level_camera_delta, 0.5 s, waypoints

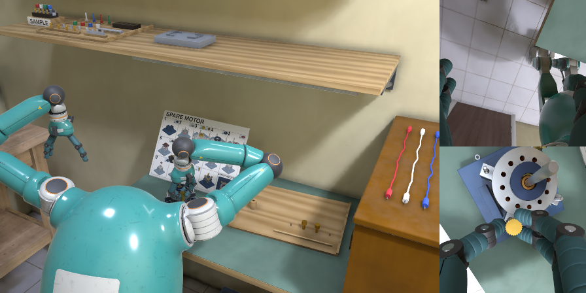R -138 835 1238, -8 95 30, 78 -13 61, 9, tips 0 -16 145, 12 10 147, -12 11 147. L -564 721 1312, 0 100 0, 98 0 -22, 126, tips 0 75 145, 12 -74 147, -12 -74 147. Camera 1815, 0 46 89, 100 0 0

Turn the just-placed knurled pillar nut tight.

R499498501489625539491t500507497i500494498m500494497 L500500500500500500500
